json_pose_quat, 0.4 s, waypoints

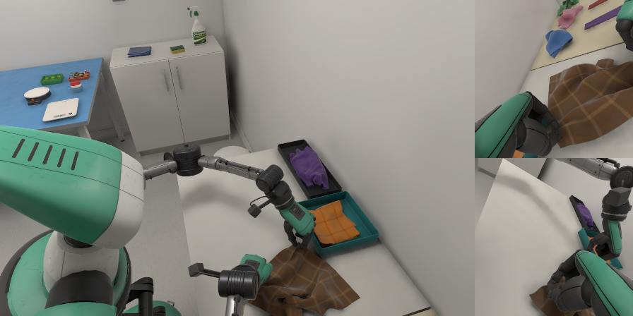R 462 -83 58, 0 0 -100, 53 85 0, 0, tips 15 44 123, 18 54 124, 7 45 63, -10 43 56, -22 41 51. L 631 4 47, 1 -1 -100, -62 79 -1, 0, tips 15 -41 123, 16 -55 124, 7 -45 63, -10 -43 56, -22 -42 51. Base. Camera 374 -477 802, 16 76 -63, 97 -24 -5
{"right": {"position": [0.462, -0.083, 0.058], "rotation": [0.001, -0.276, -0.961, 0.000], "gripper": 0.000, "thumb": [0.015, 0.044, 0.123], "index": [0.018, 0.054, 0.124], "middle": [0.007, 0.045, 0.063], "ring": [-0.010, 0.043, 0.056], "little": [-0.022, 0.041, 0.051]}, "left": {"position": [0.631, 0.004, 0.047], "rotation": [0.002, -0.327, 0.945, -0.007], "gripper": 0.000, "thumb": [0.015, -0.041, 0.123], "index": [0.016, -0.055, 0.124], "middle": [0.007, -0.045, 0.063], "ring": [-0.010, -0.043, 0.056], "little": [-0.022, -0.042, 0.051]}, "base": [0.000, 0.000, 0.000]}

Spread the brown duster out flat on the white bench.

{"right": {"thumb": [0.018, 0.065, 0.112], "index": [0.021, 0.031, 0.112], "ring": [-0.010, 0.043, 0.055], "little": [-0.021, 0.041, 0.051]}, "left": {"position": [0.633, 0.006, 0.060], "rotation": [-0.002, -0.296, 0.955, -0.004], "thumb": [0.019, -0.065, 0.112], "index": [0.021, -0.032, 0.113], "ring": [-0.011, -0.042, 0.056]}}
